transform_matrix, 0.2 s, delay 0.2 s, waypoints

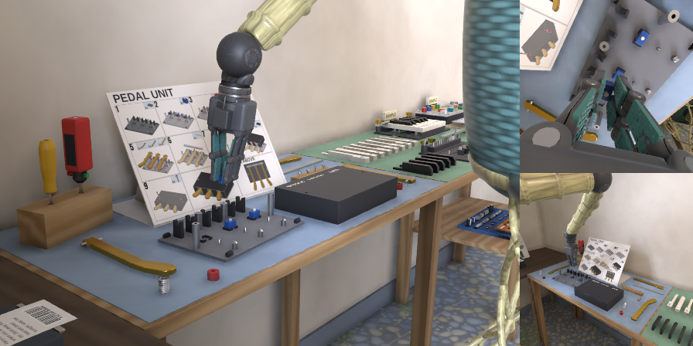R 690 -30 124, 9 9 -99, -96 -26 -11, 13. Camera -124 826 432, 62 -74 -26, -76 -65 0
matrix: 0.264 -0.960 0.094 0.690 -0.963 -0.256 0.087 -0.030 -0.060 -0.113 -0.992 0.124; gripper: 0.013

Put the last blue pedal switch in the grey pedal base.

matrix: 0.153 -0.983 0.105 0.667 -0.986 -0.144 0.088 0.043 -0.072 -0.117 -0.991 0.104; gripper: 0.010
